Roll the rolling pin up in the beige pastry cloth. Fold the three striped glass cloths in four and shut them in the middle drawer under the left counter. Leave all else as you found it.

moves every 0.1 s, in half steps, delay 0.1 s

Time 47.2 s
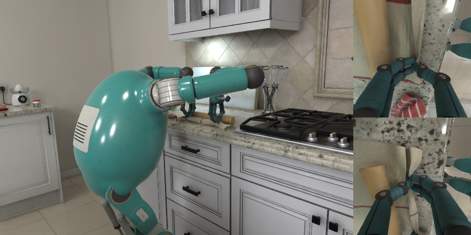C512 R546575607500600501423500437000t500494645i512504646m488505646e571519537 L511576650500600500425500434000t500507644i512497645m488497645e453517700

R516476509 L513476511e503490496
R515480510 L514478513e503490496
R517478511 L515478512
R517480511 L516482514
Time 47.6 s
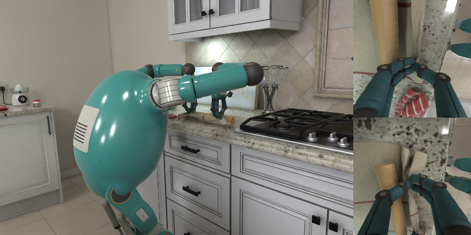C512 R549570609499600501423500437000t500494645i512504646m488505646e570516538 L513571652500600500425500434000t500507644i512497645m488497645e454515699

R518486513 L516486514
R522488516 L517488516
R522490516 L520490517
R522494516 L523492517
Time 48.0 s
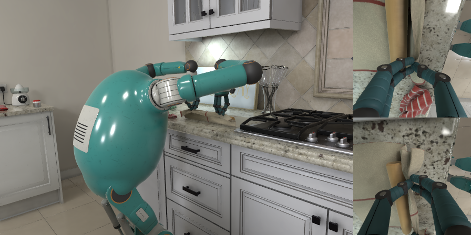C512 R554566613499600501423500437000t500494645i512504646m488505646e570515540 L517567655500600500425500434000t500507644i512497645m488497645e455514698

R524498515 L522496520
R524500515 L522500520
R522502516 L521502518
R519504515 L517502516
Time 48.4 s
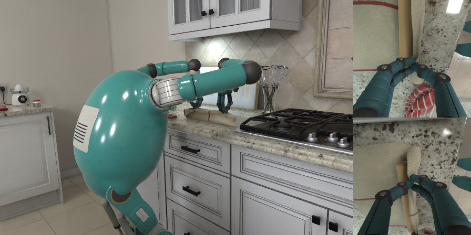C512 R558565616499600501423500437000t500494645i512504646m488505646e569515543 L522566659500600500425500434000t500507644i512497645m488497645e457514697

R518504513 L514504513
R514504509 L512504510
R509504504 L508504507
hold
